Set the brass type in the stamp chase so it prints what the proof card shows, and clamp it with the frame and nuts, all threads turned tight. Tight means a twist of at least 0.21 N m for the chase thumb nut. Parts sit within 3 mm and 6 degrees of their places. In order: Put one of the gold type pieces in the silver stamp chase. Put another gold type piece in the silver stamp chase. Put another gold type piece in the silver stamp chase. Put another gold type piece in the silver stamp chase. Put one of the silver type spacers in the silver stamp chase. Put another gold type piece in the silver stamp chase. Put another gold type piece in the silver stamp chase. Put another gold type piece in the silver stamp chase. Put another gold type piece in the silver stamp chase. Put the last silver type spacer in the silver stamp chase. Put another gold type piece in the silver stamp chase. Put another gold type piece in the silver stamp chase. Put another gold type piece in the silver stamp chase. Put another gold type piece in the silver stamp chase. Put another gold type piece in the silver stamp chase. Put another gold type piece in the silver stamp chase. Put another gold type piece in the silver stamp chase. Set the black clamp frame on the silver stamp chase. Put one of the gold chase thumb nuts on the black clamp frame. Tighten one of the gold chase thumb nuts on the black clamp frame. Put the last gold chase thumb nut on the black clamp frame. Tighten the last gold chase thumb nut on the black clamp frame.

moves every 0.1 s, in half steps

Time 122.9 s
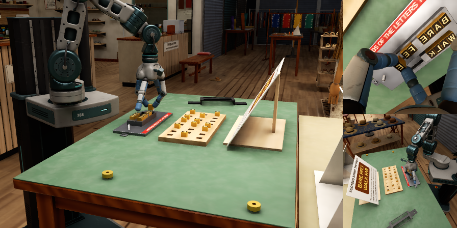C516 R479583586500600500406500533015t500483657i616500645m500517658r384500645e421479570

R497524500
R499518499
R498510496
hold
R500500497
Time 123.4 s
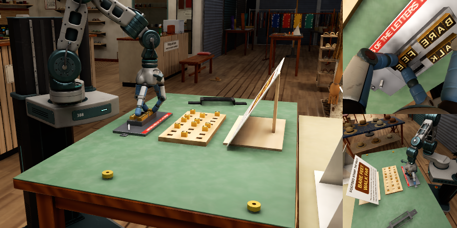C516 R479587586500600500406500533015t500483657i616500645m500517658r384500645e423479570

hold
hold
R499506499
R499510499
R499508499
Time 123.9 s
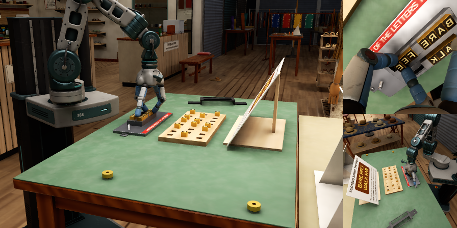C516 R479589586500600500406500533015t500483657i616500645m500516658r384500645e424480570

Rt500501500m500497499
Rm500499500
Rt500499500m500501500
Rt500497500m500504500
hold
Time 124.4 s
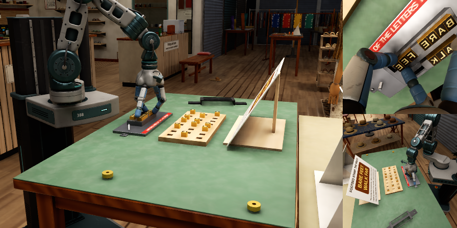C516 R479589586500600500406500533017t500481657i616500645m500517657r384500645e424480570

hold
R501498501t500498499m500504500
R503484500m500504500
R507470498t500499500i502500499m500504500r498500499
R524472495i505500496m500502500r495500496
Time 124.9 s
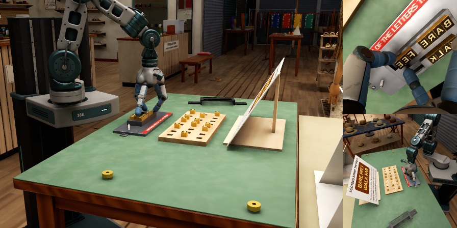C516 R479586585500600500406500533025t500478657i616500645m500522657r384500645e422479570

R545482492t500499501i506500495r494500495
R572492487i505500495r495500495
R588496483i504500496r496500496
R598498482e574528505
R600498483
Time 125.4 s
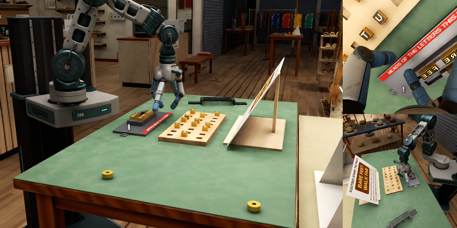C516 R498583582499600500406499533027t500477658i623500639m500523657r377500639e436483571

R586500484r499500499
R569504487500500497500
R545514492
R525520496
R510516498
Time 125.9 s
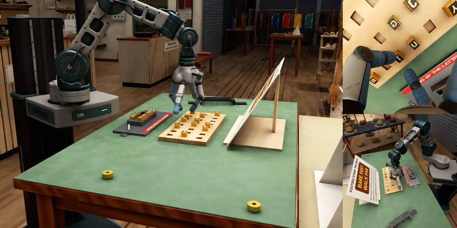C516 R514585579500600500406500533027t500477658i624500638m500523657r376500638e450489572

hold
hold
R500500500
hold
R500506500t500502499i499500501m500497499
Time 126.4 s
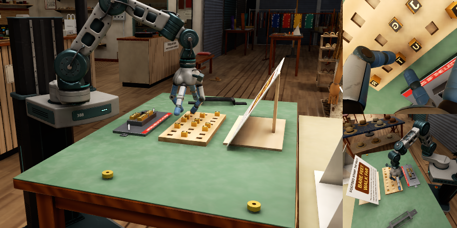C516 R514586579500600500406500533027t500477658i624500638m500523657r376500638e450489572

R500516500i497500503r502500502
R500524500i500500501m500498499r501500500
R500524500t500501500i497500502m500499500r502500502
R500516500t500501500i496500503m500499500r502500502
hold
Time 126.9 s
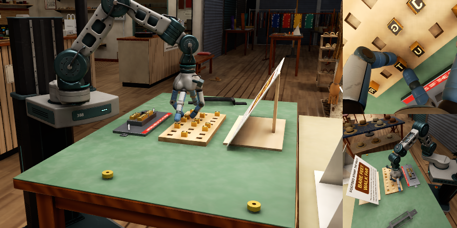C516 R514591579500600500406500533022t500480657i620500642m500521657r378500640e452491572

Rt500501500i496500503r502500502
Rt500503501i505500496m500497501r497500497
Rt500503501r497500497
Rt500504501m500497501
Rt500505500m500495500
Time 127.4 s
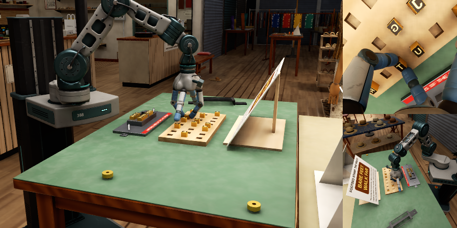C516 R514591579500600500406500533016t500483658i624500638m500518658r376500638e452491572

Rt500501500m500495500
Rt500503498i498500502m500496498r501500501
R500498500i496500504r504500504
R501486499r505500505
R500470500t500502499r505500504
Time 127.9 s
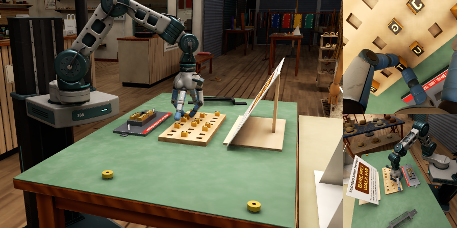C516 R514589579500600500406500533015t500484657i621500641m500518658r380500642e451490572

R494456500r502500501
R489452503
R469462510r502500502
R450476516
R429488521
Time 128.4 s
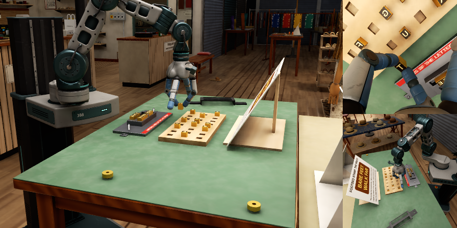C516 R507580581501600500406501533015t500484658i620500642m500518658r383500644e443485572

R416494526i499500501r501500500
R408496529r498500498
R408496529
R420498525r501500501
R439502520
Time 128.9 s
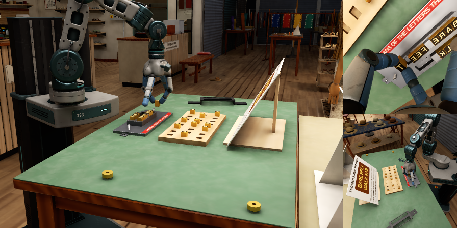C516 R484579588501600500406501533015t500484658i619500642m500518658r382500644e424479571

R462512512
R480520507
R492516503
hold
hold
hold
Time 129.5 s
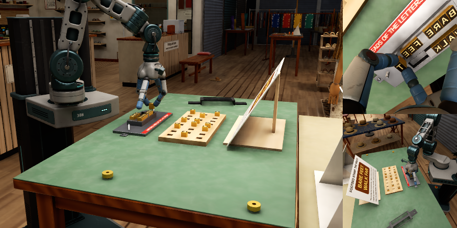C516 R480582590500600500406500533015t500484658i619500642m500518658r384500645e422479571

R500512500
R500522497
R500524497
R500518497
R500510500
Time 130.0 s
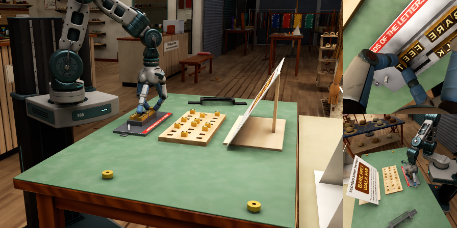C516 R480587589500600500406500533015t500484658i619500642m500518658r384500645e424480571

hold
hold
hold
R499506499
R499512499
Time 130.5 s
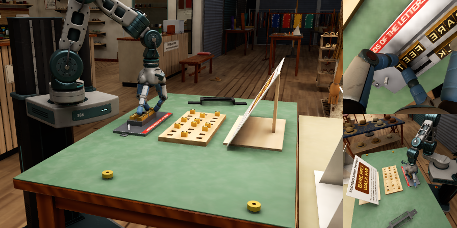C516 R480588589500600500406500533015t500484658i619500642m500518658r384500645e425480571

hold
Rm500497499
Rt500501500m500499500
Rt500499500m500501500
Rt500497500m500504500
